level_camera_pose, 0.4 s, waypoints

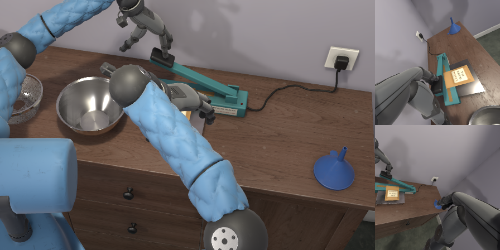R 2 874 656, 0 100 0, 81 0 58, 96, tips 17 -13 122, 29 106 124, 6 107 125, -18 107 121. L -85 1081 1062, -24 97 -6, -95 -24 -18, 96, tips 17 13 122, 29 -106 123, 6 -107 124, -18 -107 121. Camera 1303, 2 80 60, 100 -3 0
R501718414500600500581500558096t500500500i500500500m500500500r500500500 L479770515476597494405476482096t500500500i500500500m500500500r500500500

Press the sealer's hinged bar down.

L478773516476597495405476483096t500500501
